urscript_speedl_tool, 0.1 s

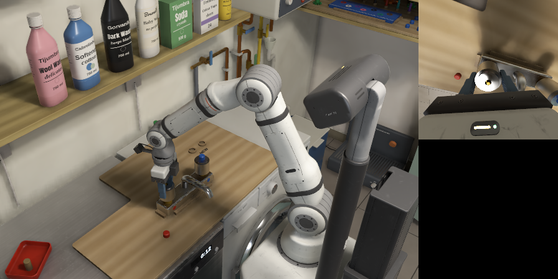R -143 1040 1099, 1 100 0, 30 0 96, 53. Base. Camera 1147, 0 61 80, 100 0 0

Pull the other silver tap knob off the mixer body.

speedl(in_tool([0.001, 0.001, -0.032, -0.03, 0.01, 2.15]), a=5)
rq_move(155)
set_base([0.000, 0.000, 0.00])
